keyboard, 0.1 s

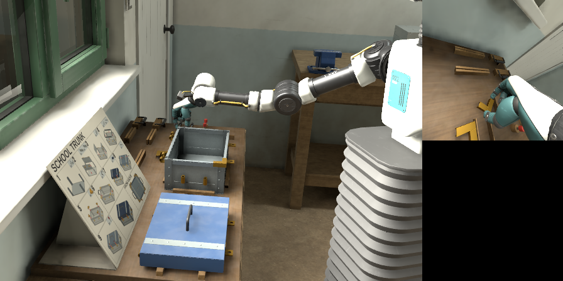R -87 688 1787, 0 100 0, -72 0 70, 19, tips 15 23 124, 15 70 126, 6 44 74, -10 40 66, -21 39 60. Base. Camera 765, 2 38 92, 100 -4 0

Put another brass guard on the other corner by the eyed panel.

> a1 f5 w1 x1
